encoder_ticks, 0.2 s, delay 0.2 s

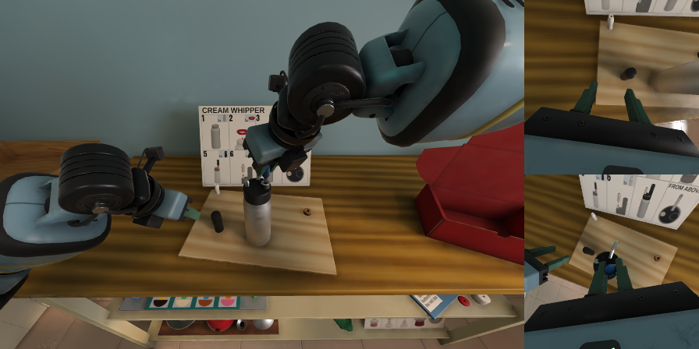R joints 146 25 -95 110 -88 70 59, 492 -7 253, 44 26 -86, 50 -87 -1, 16. L joints 84 42 -42 132 -121 108 51, 473 185 136, 46 -13 -88, -26 -96 0, 49. Torso joints 405. Base. Head 0 38. Camera 200 0 463, 79 0 -62, 0 -100 0
3711,2329,963,3300,1041,2846,2720,16,2998,2521,1565,3546,672,3272,2633,49,405,0,0,2048,2047,2480

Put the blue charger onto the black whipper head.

3703,2324,955,3303,1033,2846,2731,12,2998,2521,1565,3546,672,3272,2633,49,405,0,0,2048,2047,2480
